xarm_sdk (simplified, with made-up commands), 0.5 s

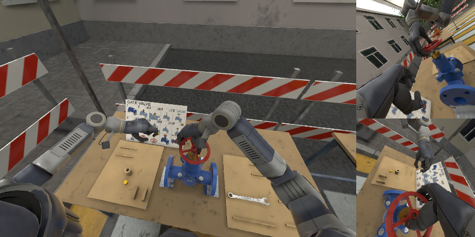R 435 21 1055, -7 -7 -99, 40 91 -9, 62, tips 15 6 125, 20 86 124, 4 82 125, -12 81 121, -27 83 109. L 479 202 1022, 17 -42 -89, -33 83 -45, 13, tips 18 -27 107, 17 -67 107, 6 -43 74, -10 -40 66, -22 -39 59. Base. Camera 115 15 1539, 70 12 -70, 17 -99 0
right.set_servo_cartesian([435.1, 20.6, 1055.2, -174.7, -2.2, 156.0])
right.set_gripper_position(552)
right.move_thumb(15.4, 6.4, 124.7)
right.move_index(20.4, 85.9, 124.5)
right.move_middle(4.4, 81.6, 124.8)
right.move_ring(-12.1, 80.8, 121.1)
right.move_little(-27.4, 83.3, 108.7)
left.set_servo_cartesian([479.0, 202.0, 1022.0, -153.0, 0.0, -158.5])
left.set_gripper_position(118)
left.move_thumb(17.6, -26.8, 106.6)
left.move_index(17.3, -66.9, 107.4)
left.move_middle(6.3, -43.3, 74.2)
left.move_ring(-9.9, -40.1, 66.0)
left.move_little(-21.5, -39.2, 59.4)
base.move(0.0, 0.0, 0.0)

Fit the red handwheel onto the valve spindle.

right.set_servo_cartesian([435.1, 21.1, 1045.9, -174.6, -2.1, 156.0])
right.set_gripper_position(421)
right.move_thumb(16.4, 35.4, 121.7)
right.move_index(19.6, 65.7, 122.9)
right.move_middle(4.5, 80.5, 124.6)
right.move_ring(-12.4, 79.2, 121.6)
left.set_servo_cartesian([478.8, 201.8, 1022.1, -153.0, 0.0, -158.5])
left.set_gripper_position(119)
left.move_thumb(17.6, -26.6, 106.7)
left.move_index(17.1, -66.7, 107.3)
left.move_middle(6.2, -43.3, 74.3)
left.move_ring(-9.9, -40.2, 65.5)
left.move_little(-21.5, -38.7, 59.0)
base.move(0.0, -0.2, 0.0)
